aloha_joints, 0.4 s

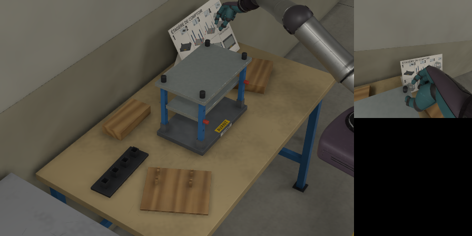R joints 1 63 -42 50 77 44 -13, 819 -144 392, 25 43 -87, 87 -50 0, 21, tips 16 22 124, 15 72 125, 6 44 74, -10 41 66, -22 39 59. Torso joints 831. Base. Camera -461 1448 1564, 53 -56 -63, -72 -69 0
[0.012, 1.105, -0.734, 0.881, 1.337, 0.761, -0.231, 0.22, 0.016, 0.022, 0.124, 0.015, 0.072, 0.125, 0.006, 0.044, 0.074, -0.010, 0.041, 0.066, -0.022, 0.039, 0.059, 0.831, 0.000, 0.000, 0.000]

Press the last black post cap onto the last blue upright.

[-0.003, 1.049, -0.738, 0.960, 1.341, 0.771, -0.274, 0.22, 0.015, 0.021, 0.124, 0.015, 0.072, 0.125, 0.006, 0.044, 0.073, -0.010, 0.041, 0.066, -0.021, 0.039, 0.060, 0.831, 0.000, 0.000, 0.000]
